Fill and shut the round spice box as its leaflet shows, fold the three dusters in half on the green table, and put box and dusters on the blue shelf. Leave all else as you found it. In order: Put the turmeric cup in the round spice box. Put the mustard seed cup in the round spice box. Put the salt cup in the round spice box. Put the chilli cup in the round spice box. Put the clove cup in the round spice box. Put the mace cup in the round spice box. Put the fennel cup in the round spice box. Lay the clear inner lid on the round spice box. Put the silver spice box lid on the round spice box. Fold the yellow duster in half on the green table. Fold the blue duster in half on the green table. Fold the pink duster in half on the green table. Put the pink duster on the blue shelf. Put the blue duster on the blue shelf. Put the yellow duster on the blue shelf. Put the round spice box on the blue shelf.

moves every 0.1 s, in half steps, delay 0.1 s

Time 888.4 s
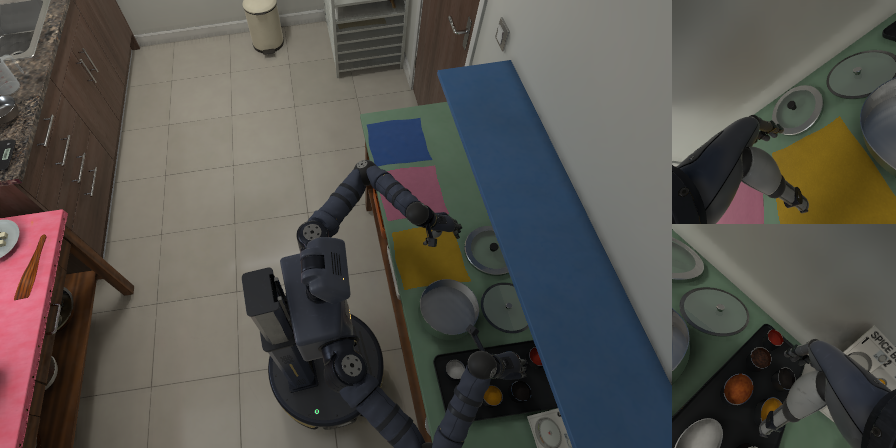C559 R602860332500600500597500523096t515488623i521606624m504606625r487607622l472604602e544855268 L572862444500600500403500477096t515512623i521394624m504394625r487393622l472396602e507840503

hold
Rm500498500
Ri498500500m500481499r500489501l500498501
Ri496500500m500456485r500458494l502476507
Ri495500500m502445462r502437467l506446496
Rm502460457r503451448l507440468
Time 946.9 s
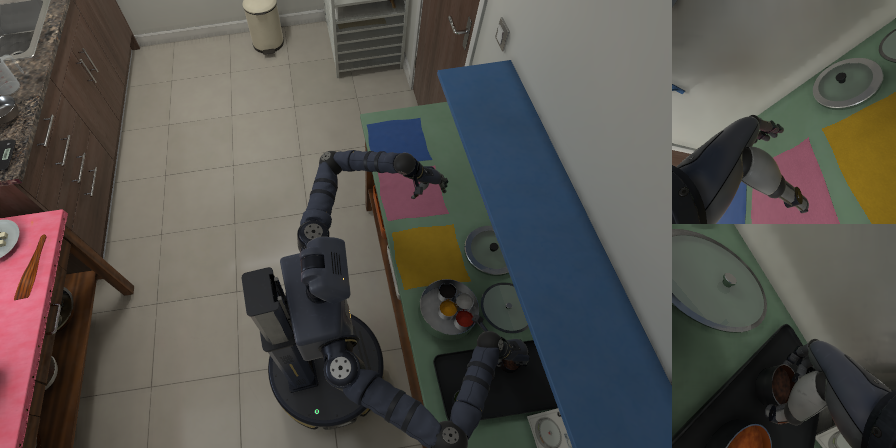C559 R621889344508597476595500532040t515508625i515584626m506543574r490540566l478539559e554829279 L565857490500600500403500477096t515512623i521394624m504394625r487393622l472396602e475841516

Rt500503500i500496500
Rt500499500i500501500
Rt501503500i501496500
Rt501508499i501491499m500500497r500500497l501501498
Rt501513499i501487499
Rm500500497r500500497l501501497
Rt500514499i501486498m500500497r500500497
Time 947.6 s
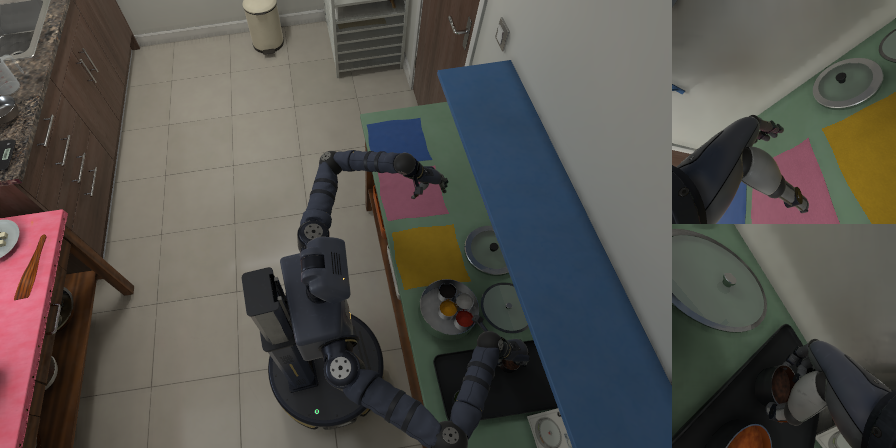C559 R621889344508597476595500532037t515510624i515581625m506543571r490540562l479540556e554829279 L565857490500600500403500477096t515512623i521394624m504394625r487393622l472396602e475841516

Rm500500497l500500498
Rm500500497r500500497l500500498
Rm500500497l500500498
R500498500i501487499m500500497r500501497l500501498
R500488500
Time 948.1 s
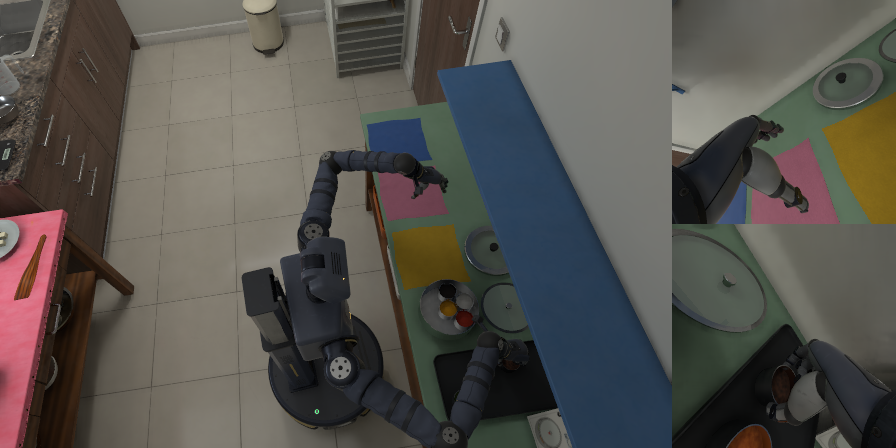C559 R621889344508597476595500532037t515510624i515580625m506543566r490541559l479540553e554829279 L565857490500600500403500477096t515512623i521394624m504394625r487393622l472396602e475841516

R500476500t501515499m500500497r499501498l500501498
R500464500
R499452501500502500500
R499440501500510500500t501514499m500502499r500501499l500501499
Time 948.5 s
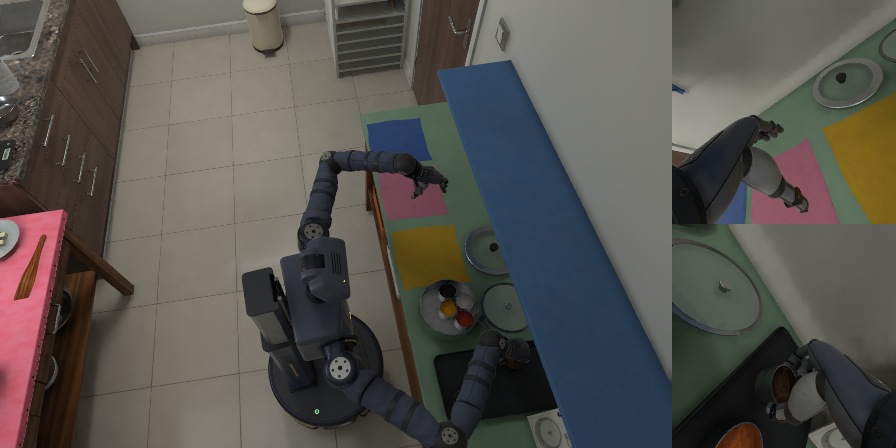C559 R621882344508597476595500532037t515510624i515581625m506543563r490541557l478541552e553827279 L565857490500600500403500477096t515512623i521394624m504394625r487393622l472396602e475841516

R497434503500516500500e501466513
R485436511499520499500
R469446520499522499500
R454466530500524500500
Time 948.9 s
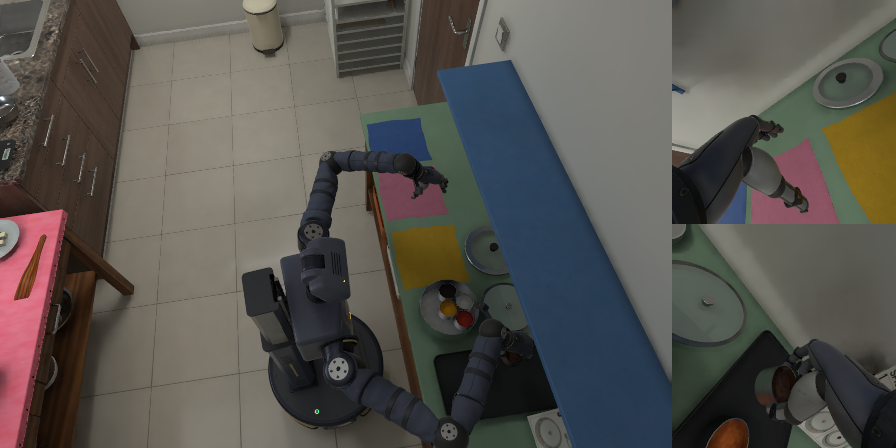C559 R617869347505597475598499518038t515510624i515581625m506545563r490542556l478542551e554820282 L565857490500600500403500477096t515512623i521394624m504394625r487393622l472396602e475841516

R446486535499524501500
R443496538499524501500
R443498538500524500500e515480540
R440500538500524500500e513478542
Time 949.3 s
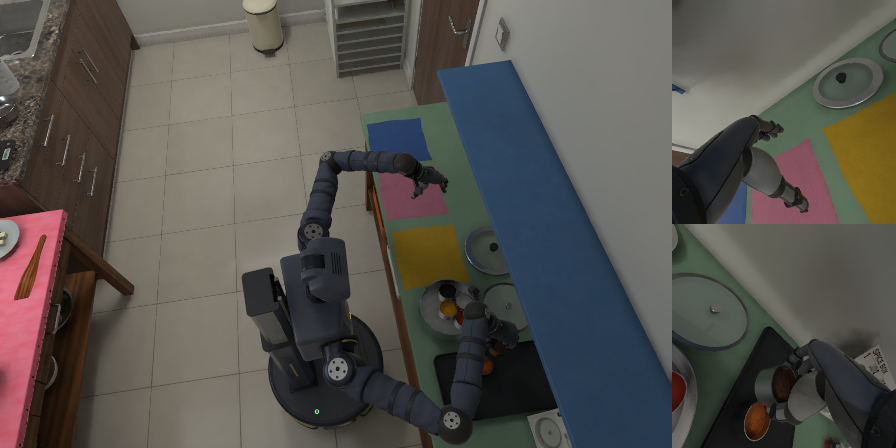C559 R605867354501597474600499500038t515510624i515581625m506545563r490542556l478542551e556816289 L565857490500600500403500477096t515512623i521394624m504394625r487393622l472396602e475841516

R440500538499524501500
R443500538499524501500
R443500538501522501500
R440500538501522501500e507468553
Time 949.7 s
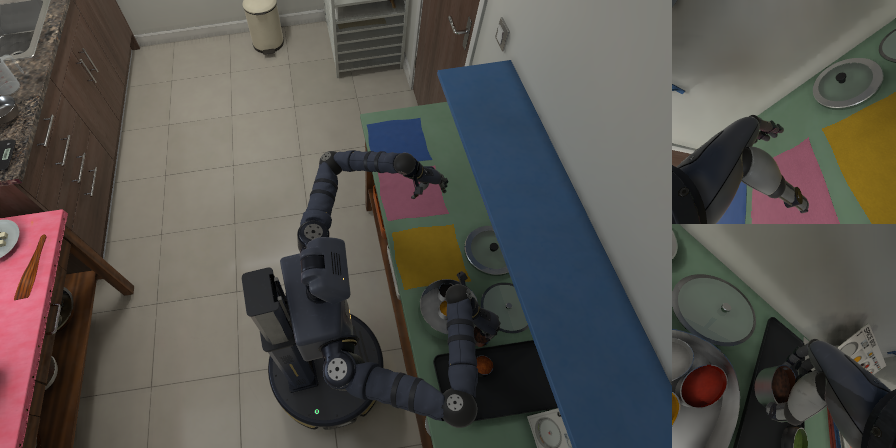C559 R592867363496597475598499482038t515510624i515581625m506545563r490542556l478542551e560813299 L565857490500600500403500477096t515512623i521394624m504394625r487393622l472396602e475841516

R440500538499524501500e498446564
R441498539499524501500e491438567
R443500538500522500500e485444564
R452506530500514500500e484452554
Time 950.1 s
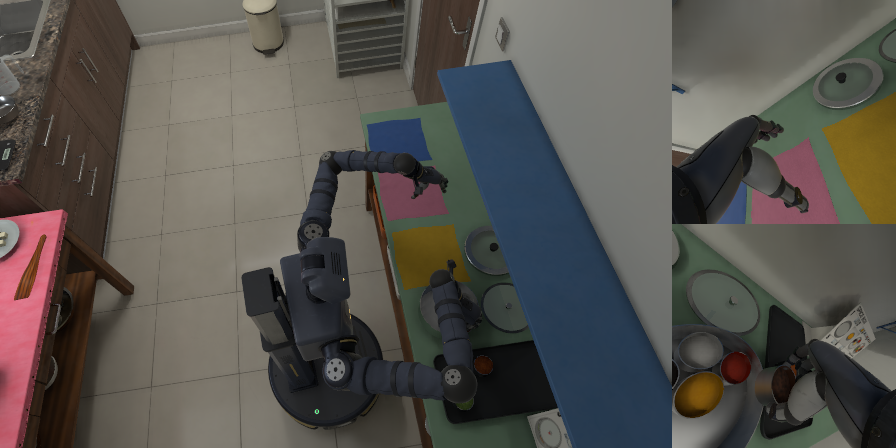C559 R579867371492597475594499466038t515510624i515581625m506545563r490542556l478542551e558801313 L565857490500600500403500477096t515512623i521394624m504394625r487393622l472396602e475841516

R463514522e486466542
R478518512e494486524
R491520505e502502511
R499514501501500501500
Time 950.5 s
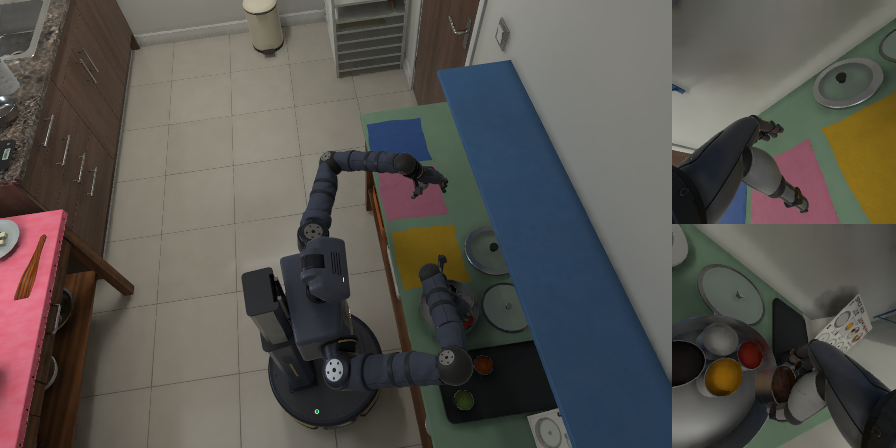C559 R574871374491597475593499463038t515510624i515581625m506545563r490542556l478542551e557797319 L565857490500600500403500477096t515512623i521394624m504394625r487393622l472396602e475841516

hold
hold
hold
R501502499
R503506500
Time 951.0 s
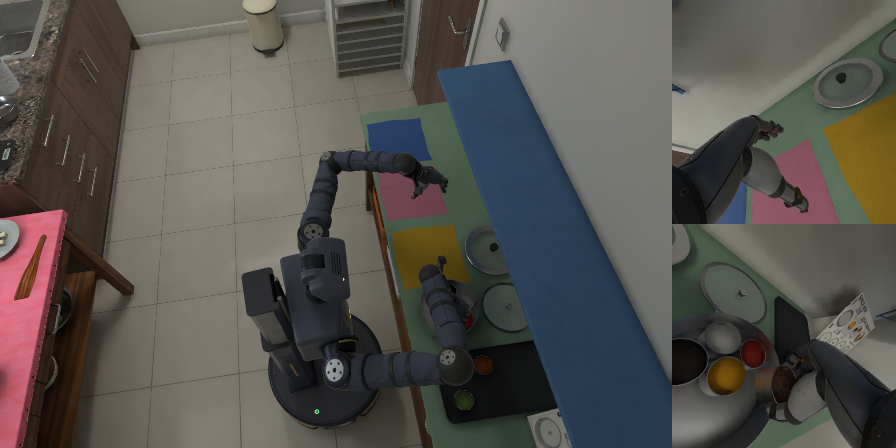C559 R574872374491597476593500463038t515510624i515581625m506545563r490542556l478542551e557798319 L565857490500600500403500477096t515512623i521394624m504394625r487393622l472396602e475841516

R503508500
R501508499
R500508500
R500510500
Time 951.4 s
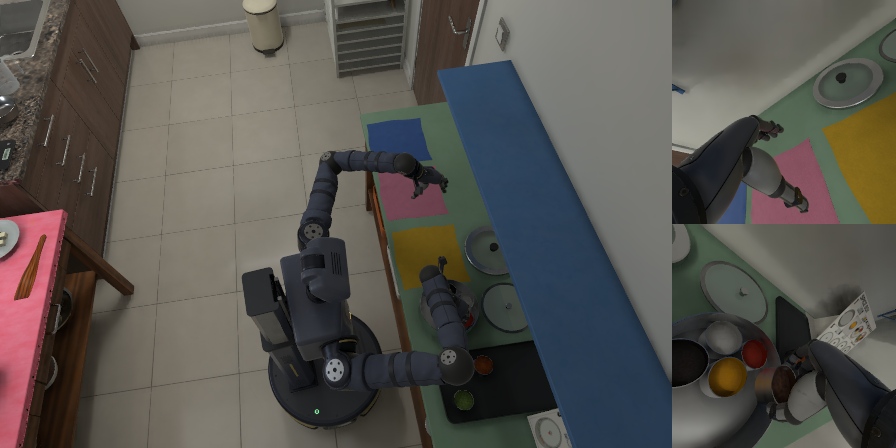C559 R574874374491597476593500463038t515510624i515581625m506545563r490542556l478542551e558799319 L565857490500600500403500477096t515512623i521394624m504394625r487393622l472396602e475841516

R500510500
R500510500
R500510500
R500510500
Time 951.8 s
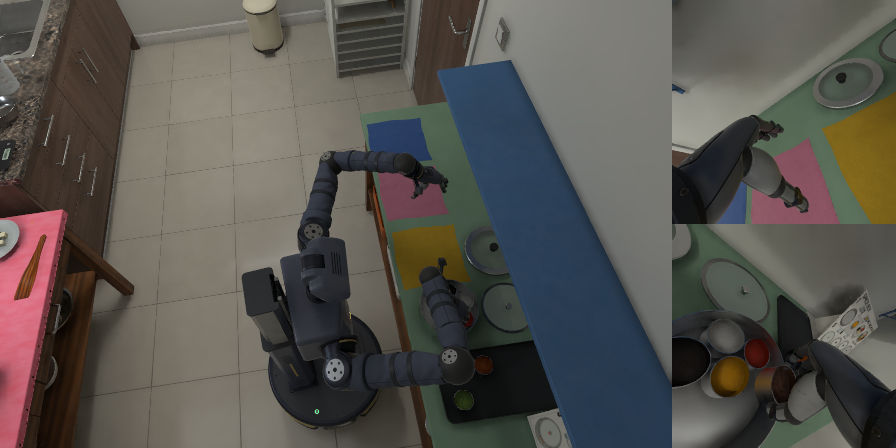C559 R574876374491597476593500463038t515510624i515581625m506545563r490542556l478542551e558800320 L565857490500600500403500477096t515512623i521394624m504394625r487393622l472396602e475841516

R500510500
R500510500
R499510499
R499510499
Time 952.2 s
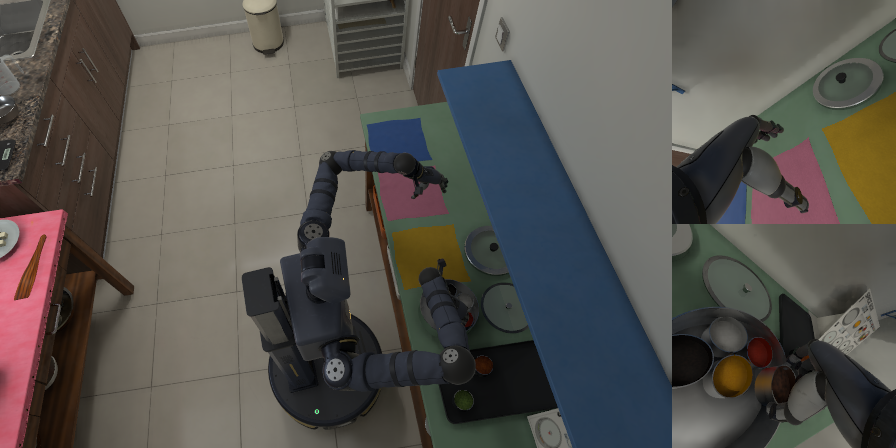C559 R574878374491597476593500463038t515510624i515581625m506545563r490542556l478542551e559801320 L565857490500600500403500477096t515512623i521394624m504394625r487393622l472396602e475841516

R500510500
R500510500
R500510500
R500508500
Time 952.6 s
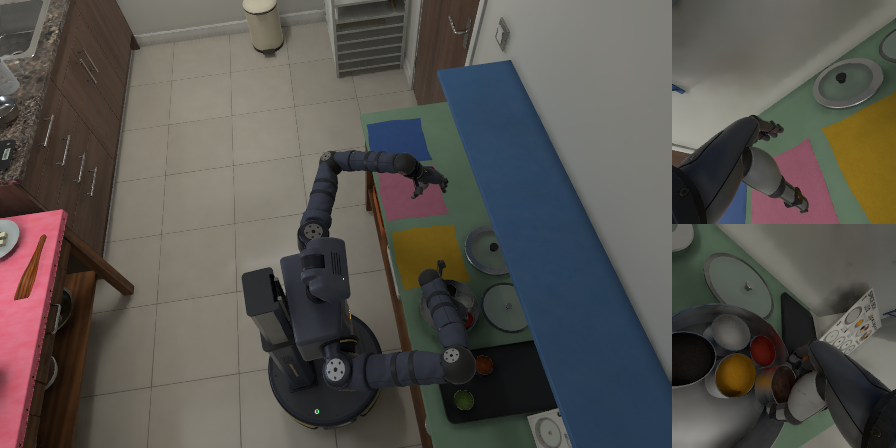C559 R574881374491597476593500463038t515510624i515581625m506545563r490542556l478542551e560803321 L565857490500600500403500477096t515512623i521394624m504394625r487393622l472396602e475841516

R500508500
R500510500
R500510500
R500510500
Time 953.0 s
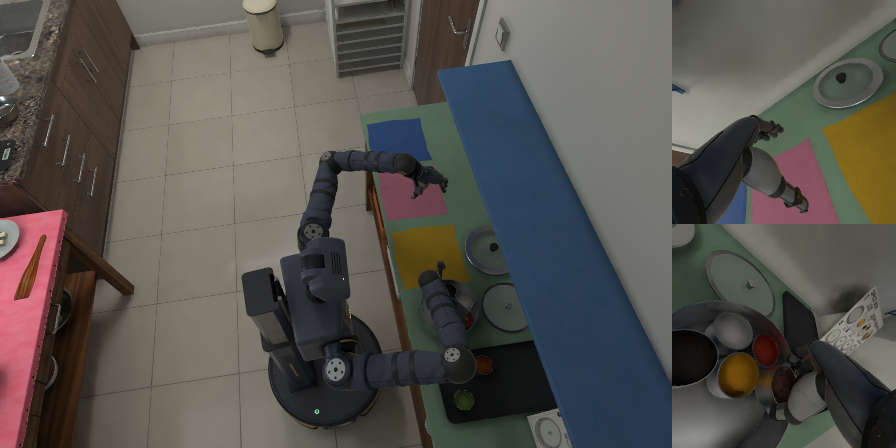C559 R575883374491597476593500463038t515510624i515581625m506545563r490542556l478542551e560804321 L565857490500600500403500477096t515512623i521394624m504394625r487393622l472396602e475841516

R500510500
R499510499
R499510499
R500510500
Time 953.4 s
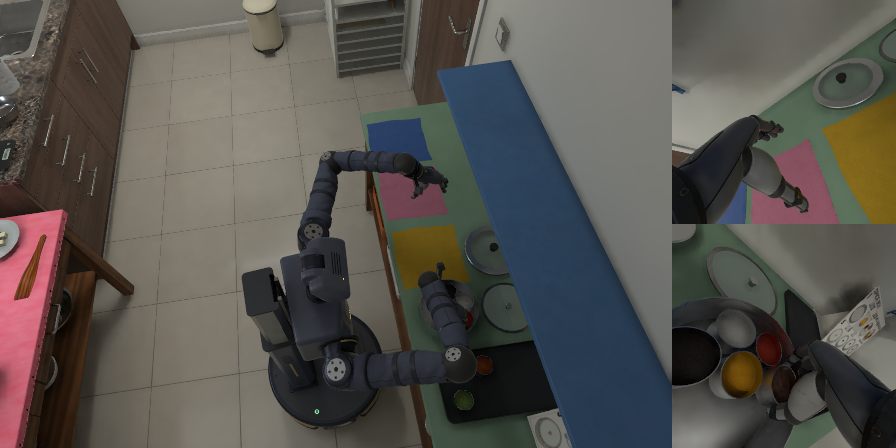C559 R574885374491597476593500463038t515510624i515581625m506545563r490542556l478542551e561805322 L565857490500600500403500477096t515512623i521394624m504394625r487393622l472396602e475841516

R500510500
R500510500
R499510501
R500510500
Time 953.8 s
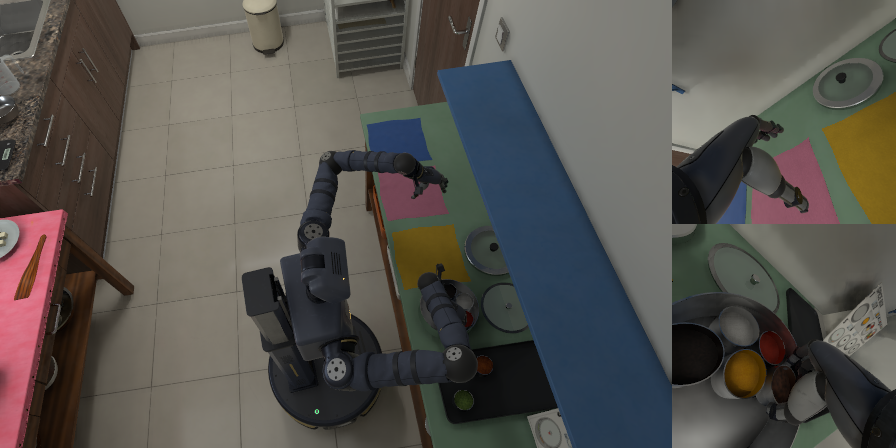C559 R574887374491597476593500463038t515510624i515581625m506545563r490542556l478542551e562806322 L565857490500600500403500477096t515512623i521394624m504394625r487393622l472396602e475841516

R500508500e500498506
R500506500
hold
R499502499
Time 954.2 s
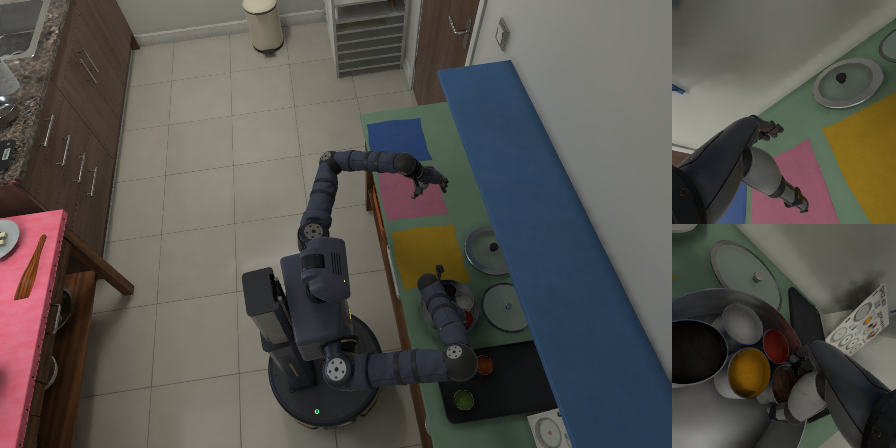C559 R574889374491597476593500463038t515510624i515581625m506545563r490542556l478542551e562806323 L565857490500600500403500477096t515512623i521394624m504394625r487393622l472396602e475841516

hold
hold
Rt500510499i500490499
Rt500504500i500496500
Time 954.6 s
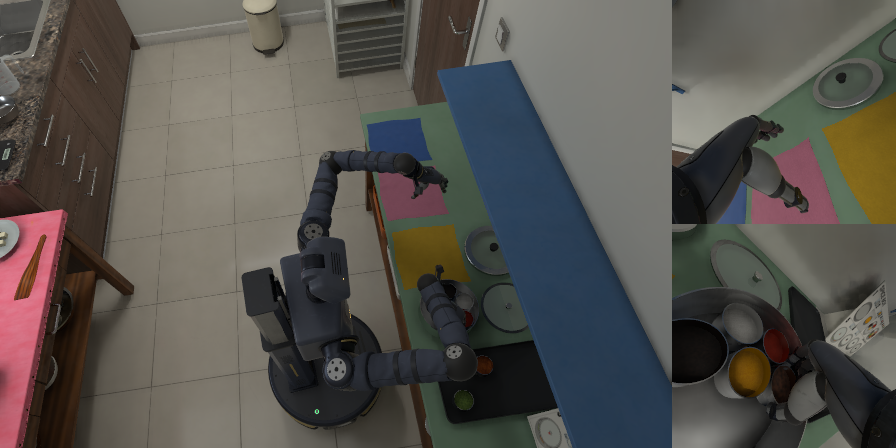C559 R574889374491597476593500463038t515510624i515581625m506545563r490542556l478542551e562806323 L565857490500600500403500477096t515512623i521394624m504394625r487393622l472396602e475841516

Rt500499500i500501500
Rt500498500i500502500
Rt500497500i500503500
Rt500496500i500504500
Rt500496500i500506500m500499505r500500503l501498502
Rt500498500m500498507r500499504l500499503
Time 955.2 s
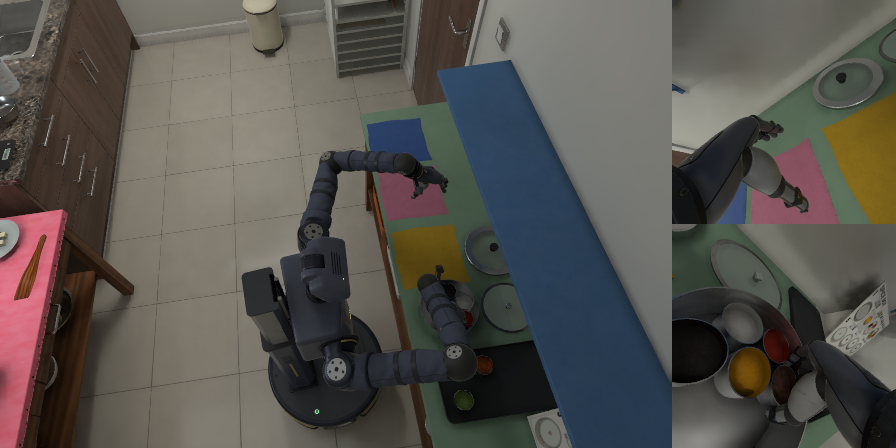C559 R574889374491597476593500463046t515505624i515587626m506545564r490542557l478542551e562806323 L565857490500600500403500477096t515512623i521394624m504394625r487393622l472396602e475841516

Rm500498507r500498507l501498505
Rm500500506l500499503
Rm500500504r500499505l501498503
Rm500500503r500500502l501499503
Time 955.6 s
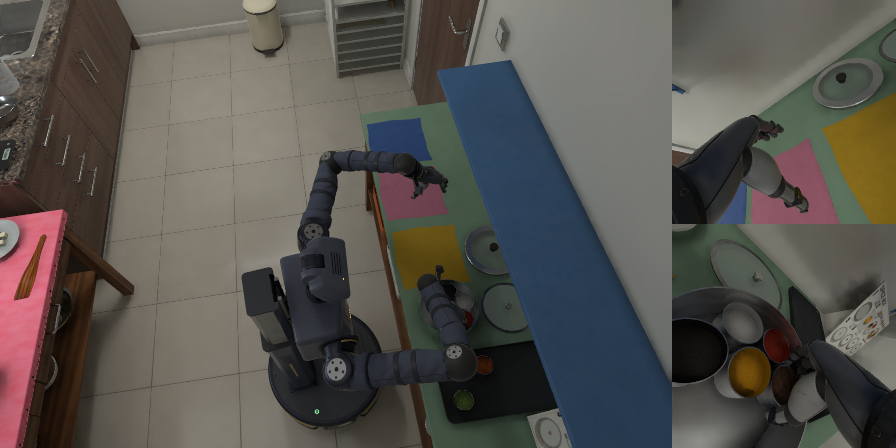C559 R574889374491597476593500463047t515504624i515589625m506543573r490540565l479539557e562806323 L565857490500600500403500477096t515512623i521394624m504394625r487393622l472396602e475841516

Rr500500502
hold
R500496500l500500501
R500490500
R500482500
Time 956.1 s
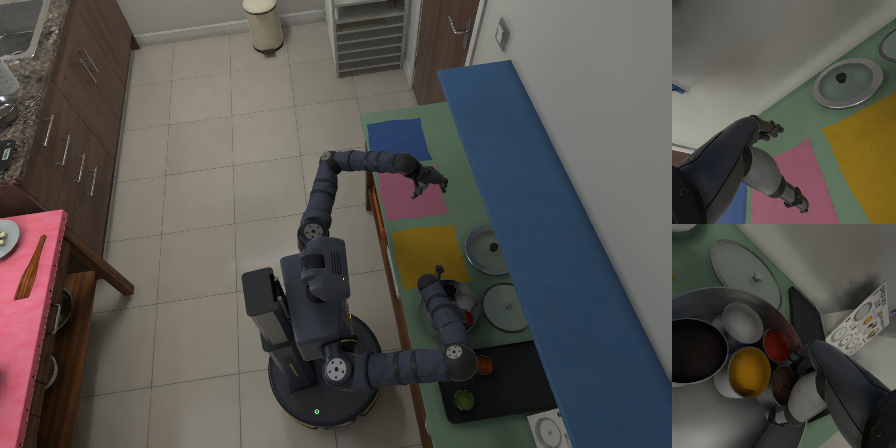C559 R574889374491597476593500463047t515504624i515589625m506543574r490540566l479539559e562806323 L565857490500600500403500477096t515512623i521394624m504394625r487393622l472396602e475841516

R500476500t500498500i500502500
R500468500
R500464500500496500500
R500458500503484500500
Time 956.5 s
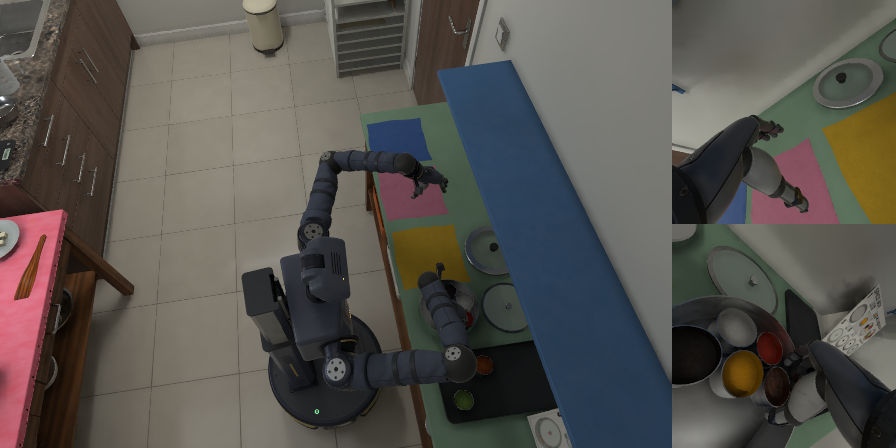C559 R574883374491597476593500464049t515503624i515591626m506543574r490540566l479539559e560803321 L565857490500600500403500477096t515512623i521394624m504394625r487393622l472396602e475841516

R500456497507472502500
R505456490507466502500
R510460481507464502500
R517472474507464502500e477498421
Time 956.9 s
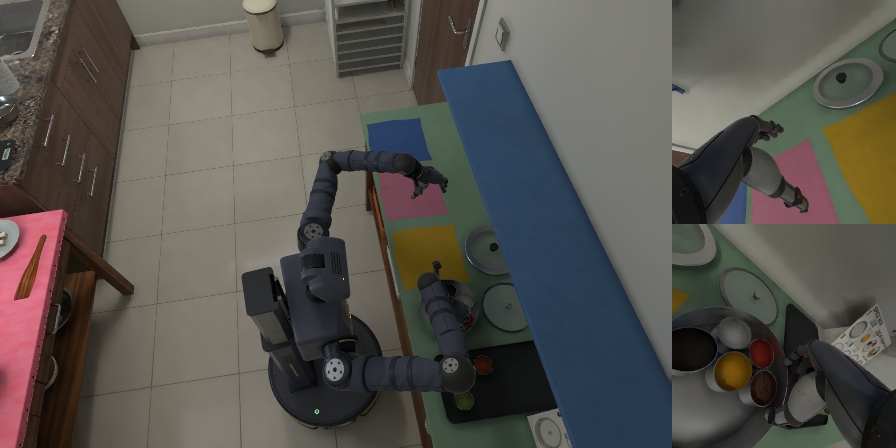C559 R575874373495598478599502484049t515503624i515591626m506543574r490540566l479539559e556800309 L565857490500600500403500477096t515512623i521394624m504394625r487393622l472396602e475841516

R522482467507466502500e476508417
R525492462507466502500e478520412
R526498460508466503500
R526500460507464505500
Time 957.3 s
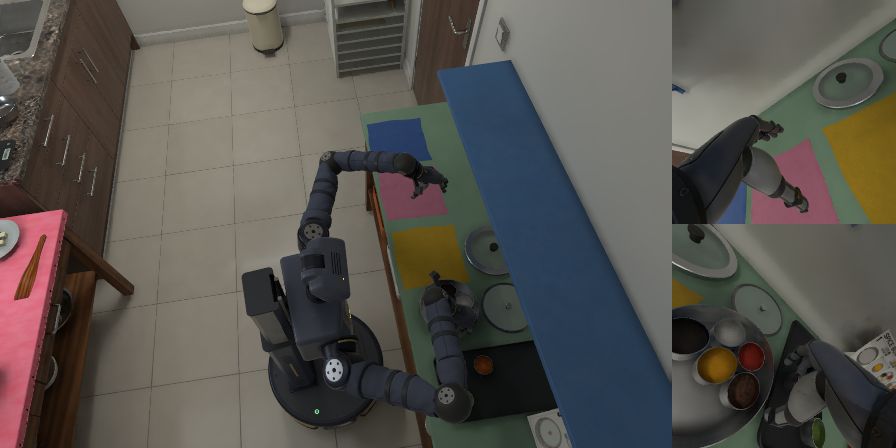C559 R580870366498598483599503510049t515503624i515591626m506543574r490540566l479539559e551803290 L565856490500600500403500477096t515512623i521394624m504394625r487393622l472396602e475841516

R526500460507464502500
R528500462507466502500
R526500460507466502500
R526500460508464503500
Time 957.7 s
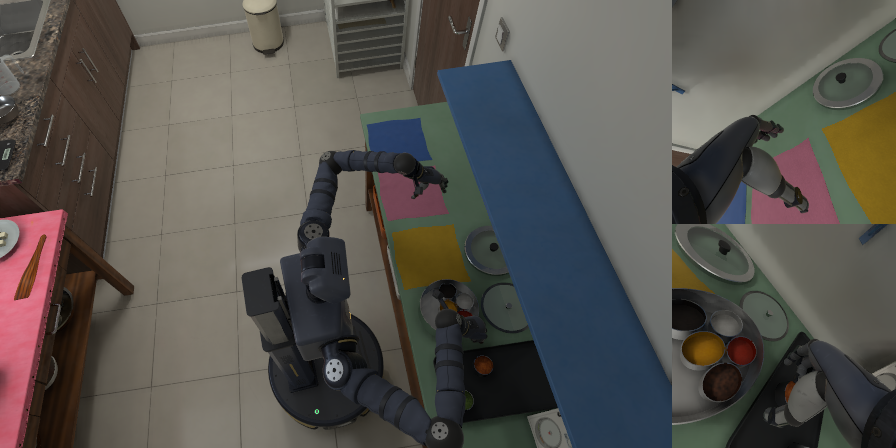C559 R586870358500599487593505536049t515503624i515591626m506543574r490540566l479539559e545812274 L565857490500600500403500477096t515512623i521394624m504394625r487393622l472396602e475841516

R525500462508464503500
R528500462507466502500
R528500462507466502500
R526502460507464502500
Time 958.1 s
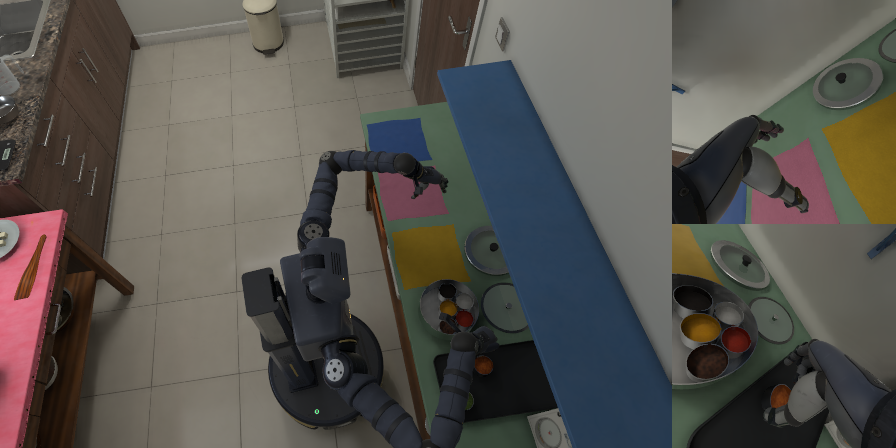C559 R592870350500600493580504559049t515503624i515591626m506543574r490540566l479539559e538820264 L565857490500600500403500477096t515512623i521394624m504394625r487393622l472396602e475841516

R525506462508464500500
R523518466508468500500
R520528474506474500500
R512534484503484500500e496510496
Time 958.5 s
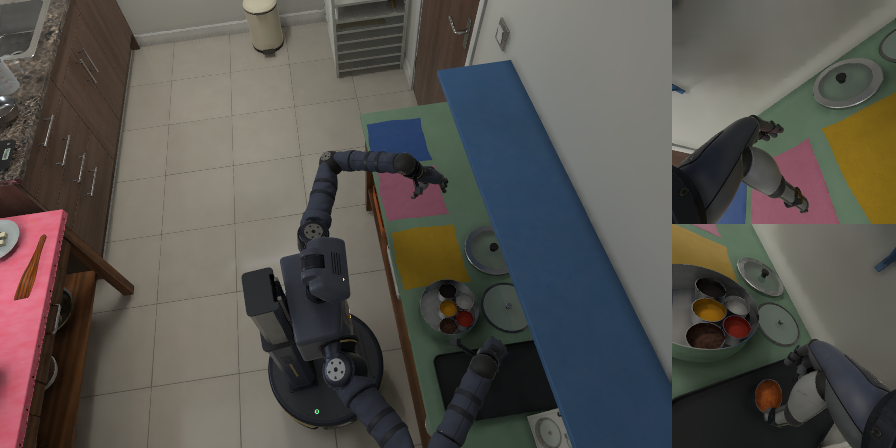C559 R597873342500600499563500577049t515503624i515591626m506543574r490540566l479539559e534827260 L565856490500600500403500477096t515512623i521394624m504394625r487393622l472396602e475841516

R505536493
R500530497
R499526499
R500520500
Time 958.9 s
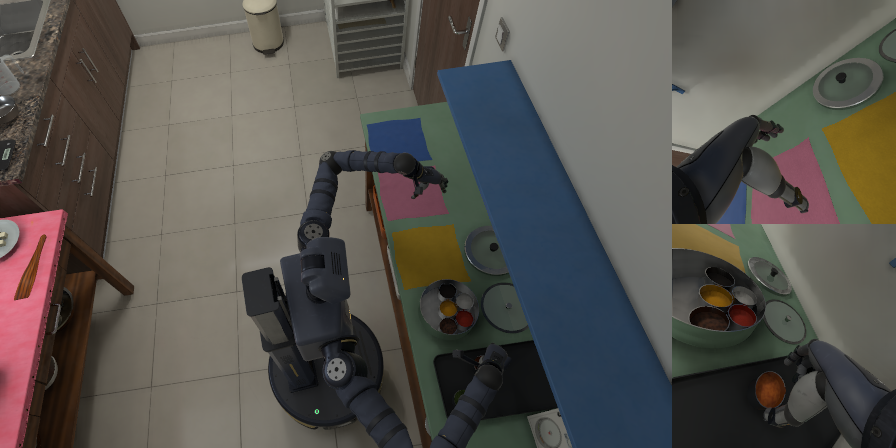C559 R598880341500600500560500580049t515503624i515591626m506543574r490540566l479539559e534828259 L565857490500600500403500477096t515512623i521394624m504394625r487393622l472396602e475841516

R500516500
hold
hold
hold
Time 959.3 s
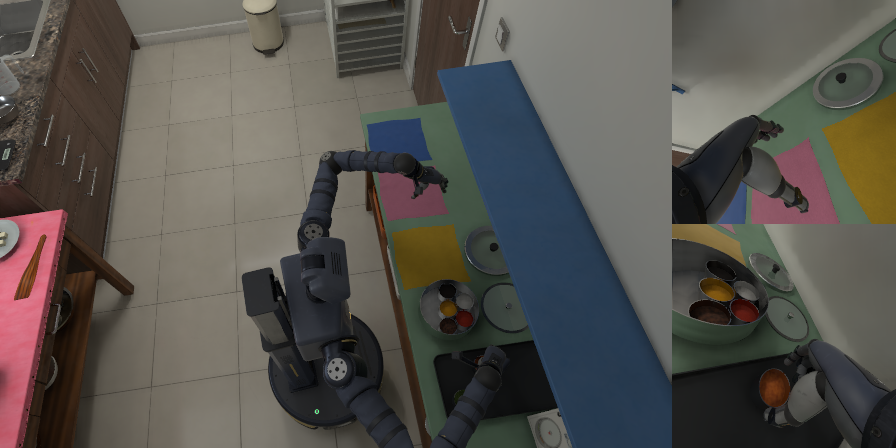C559 R598883341500600500560500580049t515503624i515591626m506543574r490540566l479539559e534829259 L565857490500600500403500477096t515512623i521394624m504394625r487393622l472396602e475841516

R499512501
R497524500
R496530501
R496528501
